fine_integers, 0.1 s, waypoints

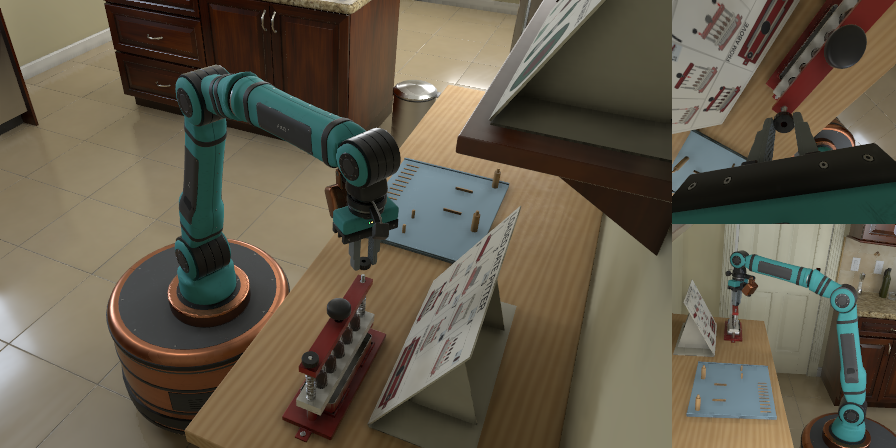R 760 -105 214, 0 0 -100, -37 -93 0, 26. Base. Camera 1278 -783 948, -52 60 -61, 75 66 1
75975,-10480,21382,-30851,5906,9,2621,0,0,0

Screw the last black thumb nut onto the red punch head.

76082,-10525,20942,-30850,5907,14,2104,-9,-40,1
